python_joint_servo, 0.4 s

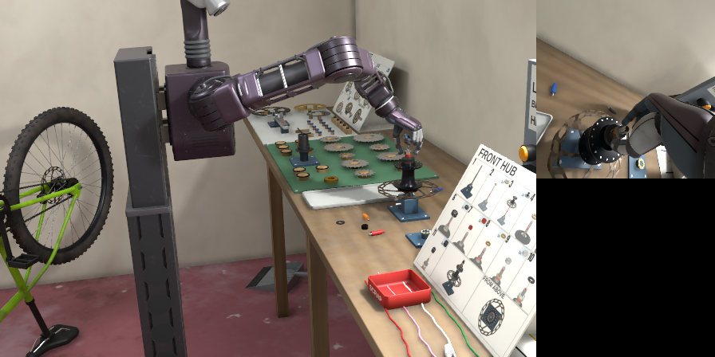R joints 113 24 -122 99 69 -69 103, 566 -86 176, 0 1 -100, 92 -39 -1, 15, tips 13 20 105, 13 58 105, 5 37 62, -8 33 55, -18 33 50. Torso joints 663. Base. Camera -22 -1746 673, 12 94 -30, 99 -15 -6
arm.servo_j([1.972, 0.426, -2.136, 1.735, 1.205, -1.209, 1.803])
arm.gripper.move(0.015)
arm.move_thumb(0.013, 0.020, 0.105)
arm.move_index(0.013, 0.058, 0.105)
arm.move_middle(0.005, 0.037, 0.062)
arm.move_ring(-0.008, 0.033, 0.055)
arm.move_little(-0.018, 0.033, 0.050)
torso.move(0.663)
base.move(0.000, 0.000, 0.000)

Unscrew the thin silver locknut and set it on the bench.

arm.servo_j([2.045, 0.208, -2.298, 1.568, 1.486, -1.312, 2.137])
arm.gripper.move(0.006)
arm.move_thumb(0.012, 0.028, 0.105)
arm.move_index(0.013, 0.052, 0.105)
arm.move_middle(0.005, 0.036, 0.062)
arm.move_little(-0.017, 0.032, 0.049)
